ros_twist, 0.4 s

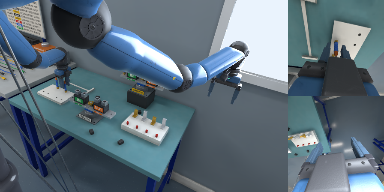R 625 -511 319, 0 0 -100, 0 -100 0, 94. L 558 434 74, 0 -1 -100, -100 -1 0, 36. Base. Camera -227 -509 779, 76 35 -55, 47 -88 10

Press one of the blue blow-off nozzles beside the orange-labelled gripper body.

right_twist: {linear: {x: 0.000, y: 0.000, z: 0.000}, angular: {x: 0.00, y: 0.00, z: 0.00}}
right_gripper: {position: 0.094}
left_twist: {linear: {x: 0.000, y: 0.000, z: 0.000}, angular: {x: 0.00, y: 0.00, z: 0.00}}
left_gripper: {position: 0.000}
cmd_vel: {linear: {x: 0.000, y: 0.000}, angular: {z: 0.000}}
